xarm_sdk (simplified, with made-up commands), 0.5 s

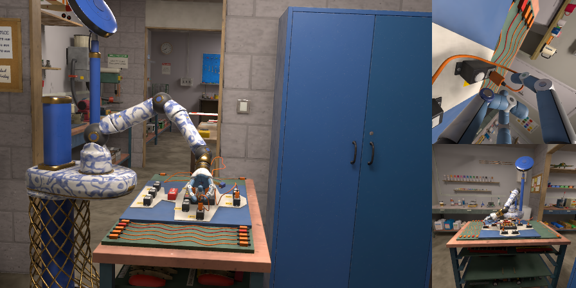R 662 -182 102, 30 -79 -53, 8 -54 84, 34, tips 0 28 102, 20 11 147, -20 11 147. Base. Camera 1235 -1592 555, -34 93 -15, 93 35 4
arm.set_servo_cartesian([662.0, -181.5, 101.6, 122.4, -5.8, 17.3])
arm.set_gripper_position(201)
arm.move_thumb(0.0, 28.4, 102.3)
arm.move_index(20.1, 10.9, 146.6)
arm.move_middle(-20.3, 11.1, 147.0)
base.move(0.0, 0.0, 0.0)

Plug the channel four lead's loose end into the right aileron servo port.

arm.set_servo_cartesian([662.1, -181.4, 101.4, 122.4, -5.8, 17.3])
arm.set_gripper_position(78)
arm.move_thumb(0.0, 28.4, 102.6)
arm.move_index(5.3, 3.3, 144.6)
arm.move_middle(-5.1, 2.6, 144.6)
base.move(0.0, -0.1, 0.0)
